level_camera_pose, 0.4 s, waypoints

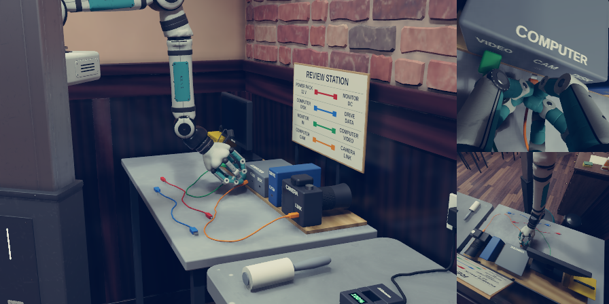R 38 497 1622, 71 70 6, -14 22 -97, 3, tips 0 -9 140, 7 0 139, -5 1 134, 1 13 142, -11 -7 142. Base. Camera 550, 0 24 97, 100 1 0
R510624655571570506486522403003t500500500i500500500m500500500r500500500l500500500 B500500500

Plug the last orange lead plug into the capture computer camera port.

R500626649566574506485521403003t500494503i506498503m508508508r493495500l499504500
